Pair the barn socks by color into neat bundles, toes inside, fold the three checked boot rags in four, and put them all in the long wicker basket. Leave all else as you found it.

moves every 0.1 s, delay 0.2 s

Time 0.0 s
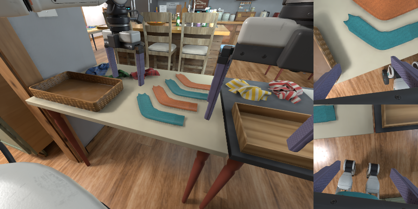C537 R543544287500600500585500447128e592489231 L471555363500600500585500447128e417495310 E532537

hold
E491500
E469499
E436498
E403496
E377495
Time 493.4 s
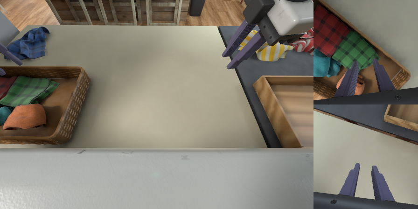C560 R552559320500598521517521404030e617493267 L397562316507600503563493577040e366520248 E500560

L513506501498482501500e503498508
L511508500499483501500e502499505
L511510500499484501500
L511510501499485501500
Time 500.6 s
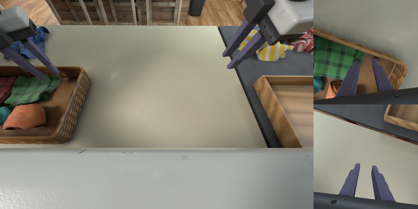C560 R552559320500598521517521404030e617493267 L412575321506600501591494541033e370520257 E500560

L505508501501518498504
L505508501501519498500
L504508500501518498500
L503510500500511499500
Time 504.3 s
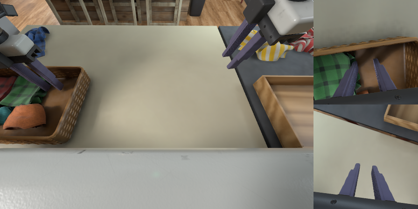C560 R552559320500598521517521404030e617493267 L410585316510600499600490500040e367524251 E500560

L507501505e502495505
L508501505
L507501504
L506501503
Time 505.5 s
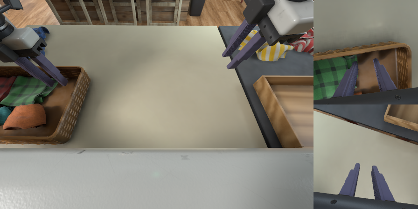C560 R552559320500598521517521404030e617493267 L414580318510600499600490500040e368522254 E500560

L499484497
L499491499
hold
L500500500500500500500
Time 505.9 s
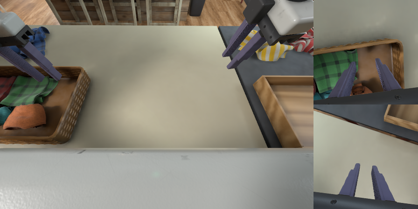C560 R552559320500598521517521404030e617493267 L413573317510600499600490500050e368521254 E500560

hold
hold
hold
L500500499500500506495
L500500498500500512491
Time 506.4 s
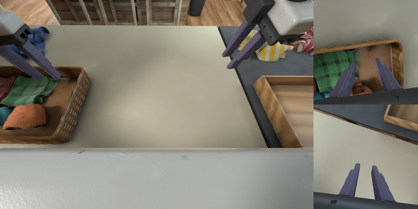C560 R552559320500598521517521404030e617493267 L413573317510600499600490500050e368520254 E500560

L501500498500500515500
L500500498500500515495
L500500497500500514500
L499500497500500514500
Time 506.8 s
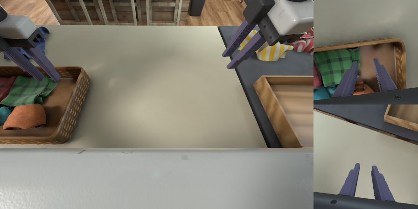C560 R552559320500598521517521404030e617493267 L413573316490599499599510500036e372518260 E500560

L498502497500500515500e512491517
L498505497500500516495e514488518
L496506498500500517500e515486518
L495508498500501517500e516486518
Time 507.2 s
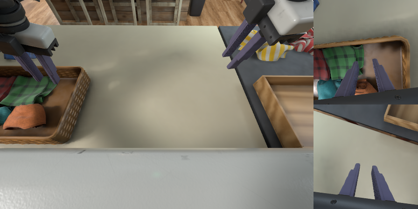C560 R552559320500598521517521404030e617493267 L413574314467594499594533501031e377514268 E500560

L494508497500501516500e517487517
L495508497500500516495e519488518
L496507498500500516500e523487520
L497505499500500515500e524487519
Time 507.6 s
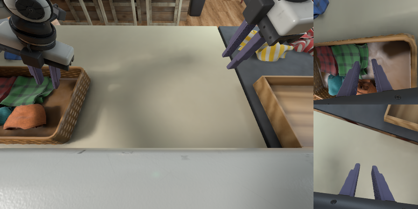C560 R552559320500598521517521404030e617493267 L410578313444583500583556500026e384509276 E500560

L498502499500500509500e517492512
L499501500500500503500
hold
hold
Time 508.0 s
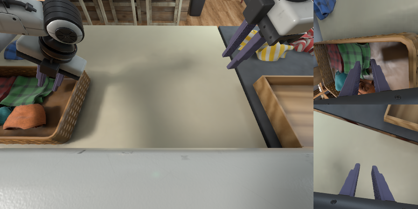C560 R552559320500598521517521404030e617493267 L409579313433574500574567500026e391505281 E500560

L495500499500500500503
L490501499500500500506e494495493
L487501499
L488501499
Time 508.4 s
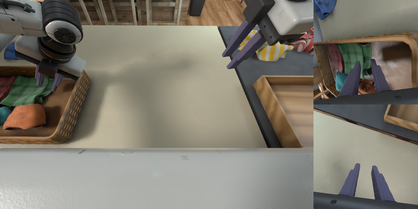C560 R552559320500598521517521404030e617493267 L407579313433574500574567500031e390504280 E500560

L491503500
L495504500
L497505500
L497505500
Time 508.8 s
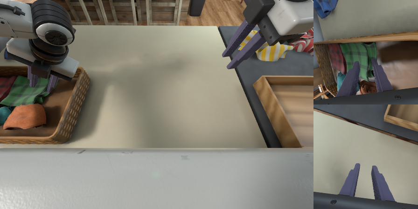C560 R552559320500598521517521404030e617493267 L403580313433574500574567500032e387505278 E500560

L496503500
L495501500
L495501500
L495501500
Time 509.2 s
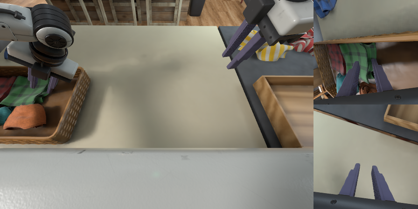C560 R552559320500598521517521404030e617493267 L402581313433574500574567500031e386506277 E500560

L495501500
L495501499
L496501499
L497500500
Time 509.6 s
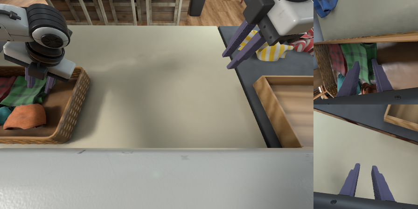C560 R552559320500598521517521404030e617493267 L400581313433574500574567500031e385506276 E500560

L498500500
hold
hold
hold
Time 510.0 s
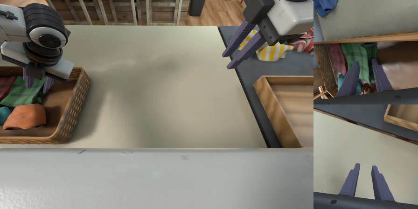C560 R552559320500598521517521404030e617493267 L399581313433574500574567500032e385506275 E500560

L498501500
L496501500
L495500500
L494500500
L495500500
L496500500
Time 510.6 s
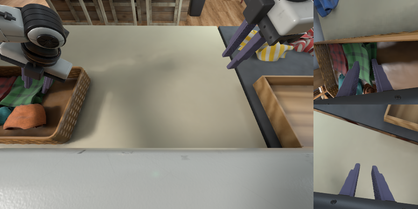C560 R552559320500598521517521404030e617493267 L397581313433574500574567500032e383506274 E500560

hold
hold
hold
hold
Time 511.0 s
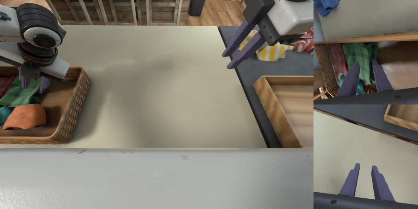C560 R552559320500598521517521404030e617493267 L396581313433574500574567500032e383507273 E500560

hold
L502497500
L504494499
L506493499
L507493498
L506495494
L505498489
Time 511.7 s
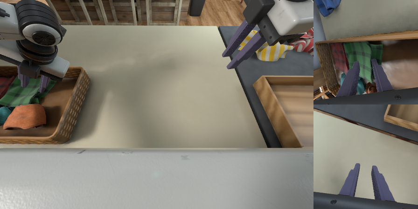C560 R552559320500598521517521404030e617493267 L398579312433574500574567500032e384505274 E500560

L505500484
L505500482
L504500484e497497496
L502500487e499497497
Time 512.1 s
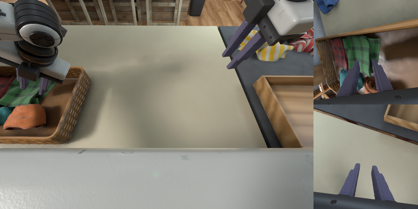C560 R552559320500598521517521404030e617493267 L400578307433574500574567500032e383505272 E500560

L500502492
L499504496
L498504499
L498504500
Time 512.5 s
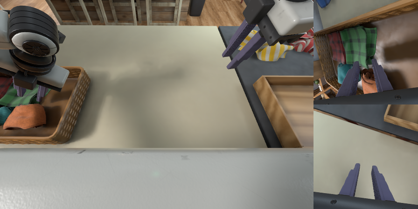C560 R552559320500598521517521404030e617493267 L401578302433574500574567500032e382505272 E500560

hold
L499501500
hold
L500500500
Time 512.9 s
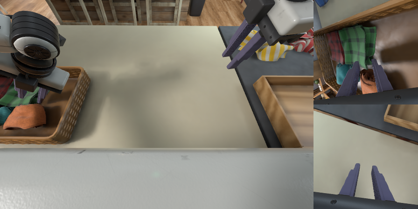C560 R552559320500598521517521404030e617493267 L400580302433574500574567500032e382506271 E500560

hold
L499501499
L497502497
L495502498
L494501499
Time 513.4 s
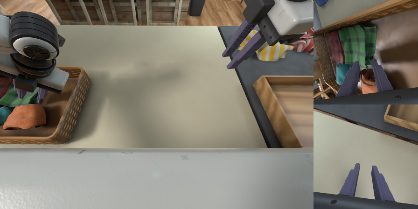C560 R552559320500598521517521404030e617493267 L400580301433574500574567500032e381506271 E500560

L493500500
L493500500
L493500500
L493500500
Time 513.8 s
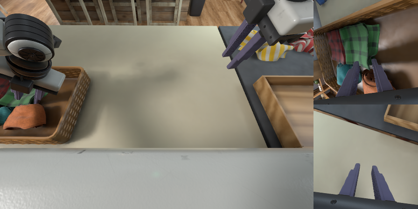C560 R552559320500598521517521404030e617493267 L397580301433574500574567500032e379507268 E500560

L494499500
L496499500
L498500500
hold
